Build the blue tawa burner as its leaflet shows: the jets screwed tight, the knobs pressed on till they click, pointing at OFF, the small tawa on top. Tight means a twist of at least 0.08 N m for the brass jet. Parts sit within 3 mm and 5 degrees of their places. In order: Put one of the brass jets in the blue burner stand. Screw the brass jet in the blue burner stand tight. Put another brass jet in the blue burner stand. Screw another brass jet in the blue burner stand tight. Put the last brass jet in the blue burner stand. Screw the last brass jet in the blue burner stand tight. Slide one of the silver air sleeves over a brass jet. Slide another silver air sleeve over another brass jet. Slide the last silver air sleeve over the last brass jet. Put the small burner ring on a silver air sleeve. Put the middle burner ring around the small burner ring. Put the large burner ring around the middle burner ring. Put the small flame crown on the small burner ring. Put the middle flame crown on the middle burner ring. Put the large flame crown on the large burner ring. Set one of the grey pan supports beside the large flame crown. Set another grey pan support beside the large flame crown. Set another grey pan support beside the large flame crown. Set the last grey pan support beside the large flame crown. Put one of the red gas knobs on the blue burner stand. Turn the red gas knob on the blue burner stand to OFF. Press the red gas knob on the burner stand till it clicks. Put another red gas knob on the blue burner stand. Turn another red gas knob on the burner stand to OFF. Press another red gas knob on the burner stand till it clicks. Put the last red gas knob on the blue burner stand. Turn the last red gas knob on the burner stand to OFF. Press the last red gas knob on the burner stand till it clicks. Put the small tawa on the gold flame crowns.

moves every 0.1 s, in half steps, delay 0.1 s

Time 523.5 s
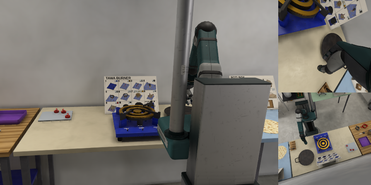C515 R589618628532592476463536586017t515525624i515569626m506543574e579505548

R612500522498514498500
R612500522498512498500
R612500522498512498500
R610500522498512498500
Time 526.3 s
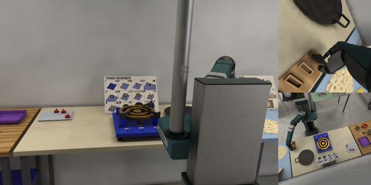C515 R654646640528589463485542590017t515525624i515569626m506543574e611546565

Ri500497499
Rt500504500i500493499
Ri500494500
Rt500504500
Rt500504500i500496500
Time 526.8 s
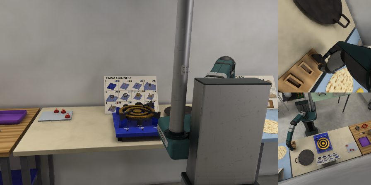C515 R654646640528589463485542590010t515528624i515563626m506543574e611546565

Ri501495500
Rt500503500i501495500
Rt500504500i501495500
Rt500499500i500495500
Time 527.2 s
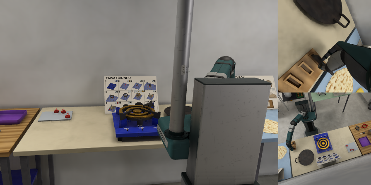C515 R654646640528589463485542590004t515532624i516558626m506544574e611546565

Ri500495500
Rt500503499i500497499
Rt501509498i501495498m500500497
Rt501511497i501495497
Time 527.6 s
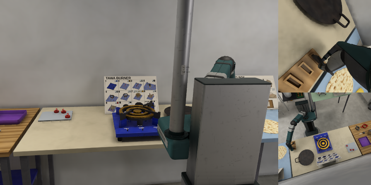C515 R654646641528589463485542590003t515531624i516555626m506544574e611546565

Ri501493497m500500497
Rt500507498m500500497
Rt500506499m500500497
Rm500500497
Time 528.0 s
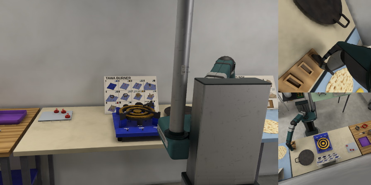C515 R654646641528589464485542590001t515534623i516556625m507544570e611546565

hold
Rt501511497i502488496m500500497
Rt501513496i502486495m500500497
R500494498m500500497
R500484498i503486495m500500497
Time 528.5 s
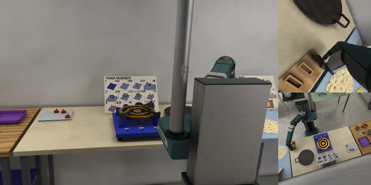C515 R654646641528589464485541590000t515535624i516556625m507544566e611546565

R500468500m500501498
R500454500m500501498
R500440500
R500432500
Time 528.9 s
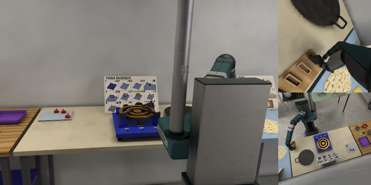C515 R654639640528589464485541590000t514536624i518555625m507545563e610540563

R500430500
R500430500
R500430500
R500430500
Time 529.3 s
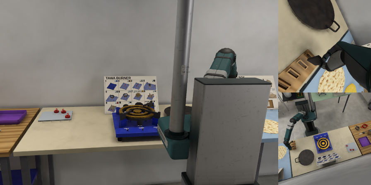C515 R654626640528589464485541590000t514536624i518555625m507545563e609535561

R500430500t503511496
R500430500
R500432498
R500430500
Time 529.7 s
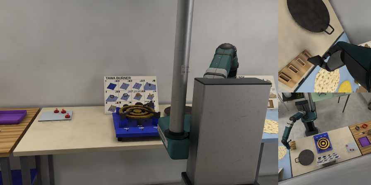C515 R654610641528589464485541590000t515536623i518555625m507545563e607527558

R500448500
R500476500
hold
hold
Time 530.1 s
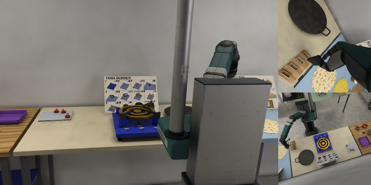C515 R654601641528589464485541590000t515536623i518555625m507545563e607526557

R500500498
Rt504511496
R498494496
R488476481
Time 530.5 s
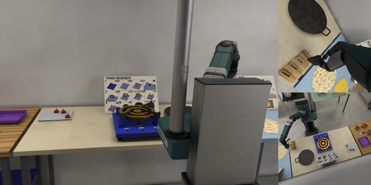C515 R654601640528589463485542590000t516536623i518555625m507545563e607525557

R478462459
R466480438500498500500
R460508425
R456524421
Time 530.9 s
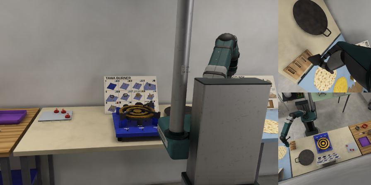C515 R648598630528589464484541590000t517536623i518555626m507545563e602511548

R461522428
R477512455
R492502485
hold
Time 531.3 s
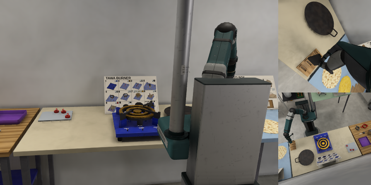C515 R642601618528589464484541590000t517536623i518555625m507545563e598505541

hold
hold
B500500504
B501500509
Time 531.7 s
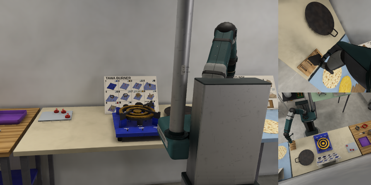C515 R642601618528589464484542590000t517536623i518555626m507545563e598504541

B502500516
B502500523
R498498502 B503500529
B503500535
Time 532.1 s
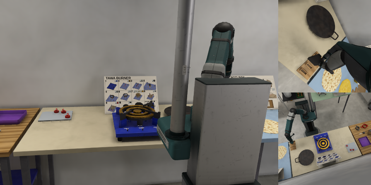C515 R635601622530589465480542589000t517536623i518555626m507545563e595505543

B504500540
B505500546
B505500551
B505500556
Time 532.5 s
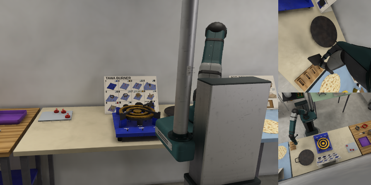C515 R618601630533589469470542586000t517536623i518555626m507545563e587505547

R498498500t502511497i501486494 B506500561
B507500565
B507500569
B507500573
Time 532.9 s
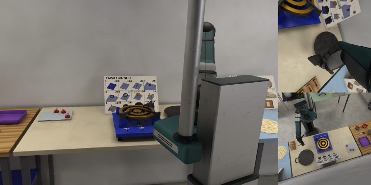C515 R589601637538589475455542579000t517536624i518554625m507545563e574505550

R500498498 B508501577
B508501579
B508501582
B508501583
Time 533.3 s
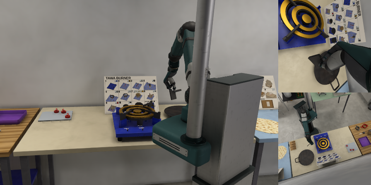C515 R552601640543589484438542567000t517535624i518554625m507545563e557505551

B509501585
B509501586
R498498500 B508501587
B508501587
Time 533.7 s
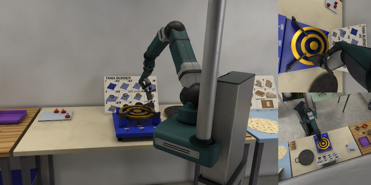C515 R511601632546589496424542549000t517535624i518554625m507545563e538505548

B509501585
B509501585
B508501584
B508501582
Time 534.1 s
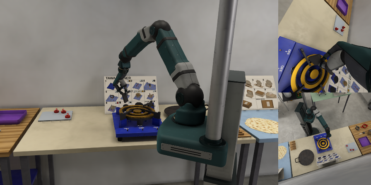C515 R468601611545589509413542525000t517535624i518554625m507545563e516505537

B508501579
B508501577
B507501573
B506501569
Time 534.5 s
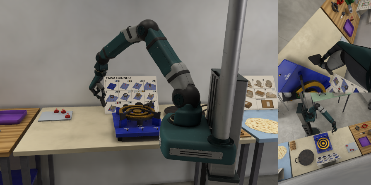C515 R442601589542589518409542507000t517535624i518554625m507545563e506505528

R502498500 B506501566
B506501562
Rt500512496 B506501557
B505501552
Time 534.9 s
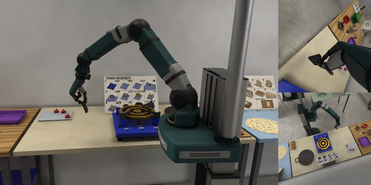C515 R422601563538589526410542488000t517535624i518554625m507545563e497505516

R502498500 B504501547
B504501541
B504501535
B503501530
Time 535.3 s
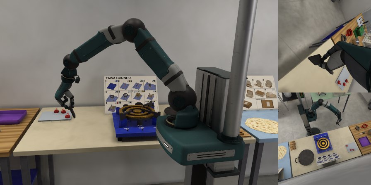C515 R411601542533589531412542476000t517535624i518554625m507545563e492505506

B502501524
R502498502 B501501517
B501501511
hold
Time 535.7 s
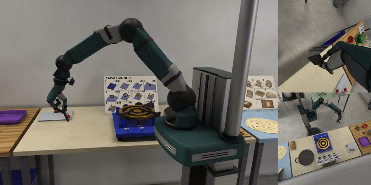C515 R406601530531589534415542469000t517535624i518554625m507545563e490505501

B505501501
B514500500
B526500498
B537500495
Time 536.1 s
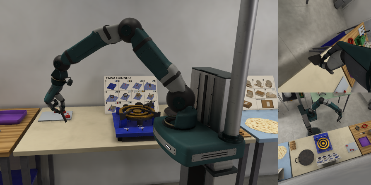C515 R404601528530589534415541468000t517535624i518554625m507545563e487505499

B547500494
B555500495
B560499495
B565499495
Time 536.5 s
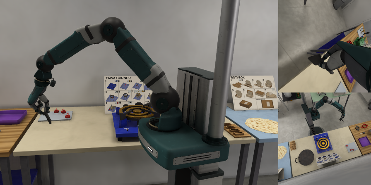C515 R382601520530589534415542468000t517535624i518554625m507545563e463505491

B567499497
B567499498
B565499498
B560499499
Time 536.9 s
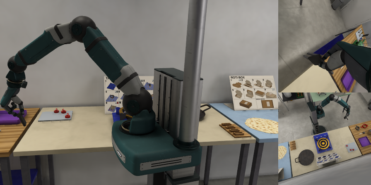C515 R358602513531589534415542468000t517535624i518554625m507545563e442505484

B554499500
B546499501
B537499501
B526499502
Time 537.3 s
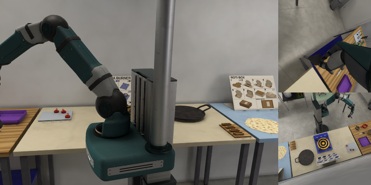C515 R336602506531589534415542469000t517535624i518554625m507545563e420505477

B514499502
B505499501
R504496502 B503499495
B505499486
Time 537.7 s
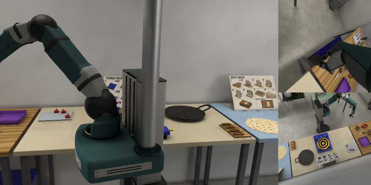C515 R329601504531589534415542469000t517535624i518554625m507545563e413505475

B509499477
B512499470
B516499463
R502498502 B519499456
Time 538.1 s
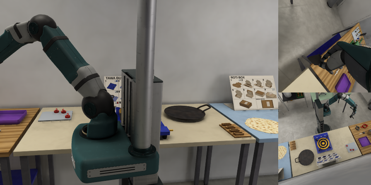C515 R329601514533589532412542475000t517535624i518554625m507545563e409505480

B521498449
B523498443
B526498439
B529498434
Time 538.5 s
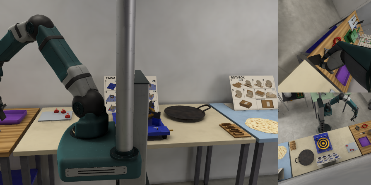C515 R330601533538589527410542488000t516535624i518554625m507545563e405505487

B530498429
R500500502 B531497425
B532497421
B533497420
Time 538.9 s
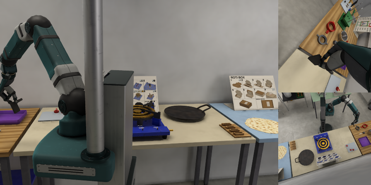C515 R336601561542589518409542507000t517535624i518554625m507545563e399505500

B534497419
B534497418
R502498502 B534497418
B533497418
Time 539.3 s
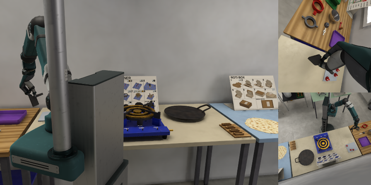C515 R352601594546589506415542532000t516535624i518554625m507545563e396505520

B533497420
B532497423
B530497427
B528497431
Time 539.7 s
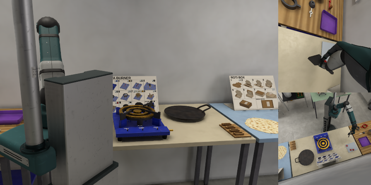C515 R370601616546589496424542550000t516535624i518554625m507545563e397505532

B526497437
B525498443
R498498500 B522498450
B519498456
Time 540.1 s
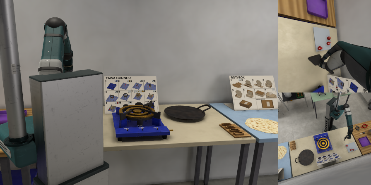C515 R392601632544589486435542564000t516535624i518554625m507545563e401505544

B516498461
B513499469
B510499476
R498498498 B507499483
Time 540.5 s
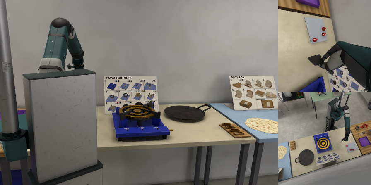C515 R407601641542589481444542572000t516535624i518554625m507545563e405505552

R498498498 B504499489
hold
Rt502512496i501487495
hold
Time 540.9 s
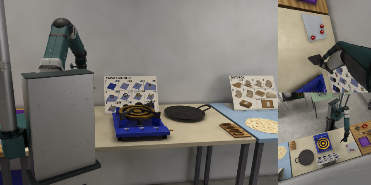C515 R409601642541589480446542573000t516535624i518554625m507545563e405505553

hold
hold
hold
hold
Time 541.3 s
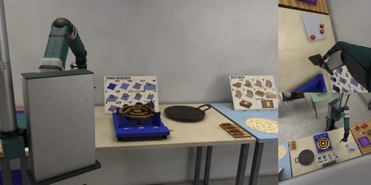C515 R410601642541589480446542573000t517535624i517554625m507545563e405505553

hold
hold
R519500506500514502500 B500500500
R543502513502526504500t501511496i502488495
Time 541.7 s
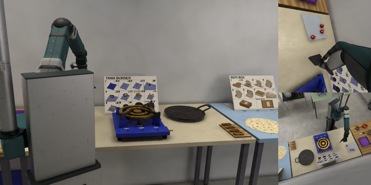C515 R410601642541589479447542574000t517535624i517554625m507545563e405505553

R555506516501534506500
R559512514501536506500
R559514514501536506500t501510497i501489496
R561514517503538506500
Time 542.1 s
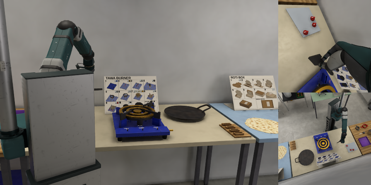C515 R423604645528591470468538587000t517535624i517554625m507545563e411508557

R563516517503538506500
R563516517503536506500i502489496
R561516515501536506500
R561514515503536506500
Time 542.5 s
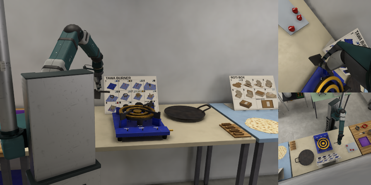C515 R434607648516593466488536593000t517535624i516554625m507545563e416512560

R563514515503536506500
R565514515503538506500
R563516515503538506500
R565516515505536507500
